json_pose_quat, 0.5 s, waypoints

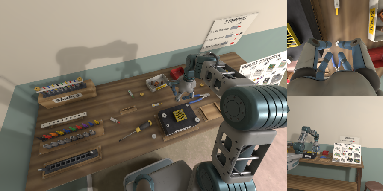R 301 505 97, -1 -1 -100, 82 57 -1, 35, tips 0 -27 157, 27 0 157, 0 27 157, -27 0 157. Base. Head 70 58. Camera -36 228 696, 18 50 -85, 94 -34 0
{"arm": {"position": [0.301, 0.505, 0.097], "rotation": [0.002, -0.463, -0.886, 0.006], "gripper": 0.035, "thumb": [0.000, -0.027, 0.157], "index": [0.027, 0.000, 0.157], "middle": [0.000, 0.027, 0.157], "ring": [-0.027, 0.000, 0.157]}, "base": [0.000, 0.000, 0.000], "head": [1.220, 1.012]}

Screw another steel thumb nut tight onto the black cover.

{"arm": {"position": [0.317, 0.514, 0.047], "rotation": [0.000, -0.394, -0.919, -0.001], "index": [0.026, 0.000, 0.157]}, "head": [1.219, 1.012]}
